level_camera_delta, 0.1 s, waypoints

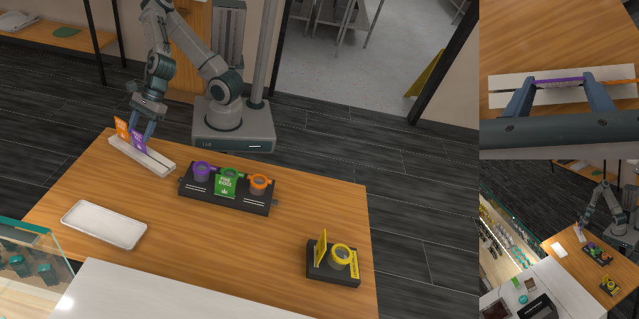R -260 654 788, -32 84 -44, -82 0 58, 59. Camera 748, 7 68 73, 100 -10 0

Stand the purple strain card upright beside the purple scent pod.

R500500500500500501497
